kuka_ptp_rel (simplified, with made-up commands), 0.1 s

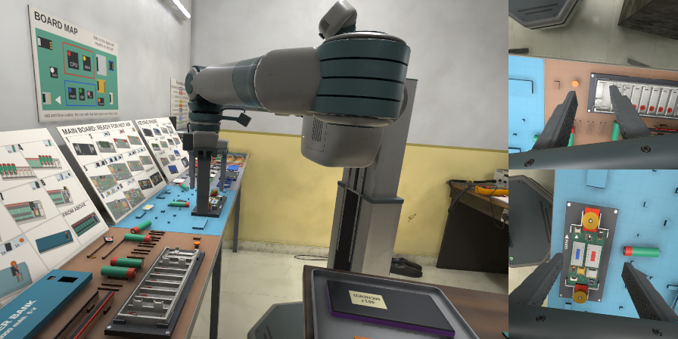R joints 90 24 -98 120 -95 83 21, 474 -47 76, 0 0 -100, 97 -25 0, 90. L joints 91 56 -90 123 -90 90 -114, 505 282 132, 0 0 -100, 1 100 0, 50. Torso joints 722. Base. Camera 533 894 352, -22 -95 -21, -97 21 7

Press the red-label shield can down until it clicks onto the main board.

R: PTP_REL {A1 0.92, A2 0.82, A3 0.71, A4 1.25, A5 1.16, A6 0.57, A7 0.31}
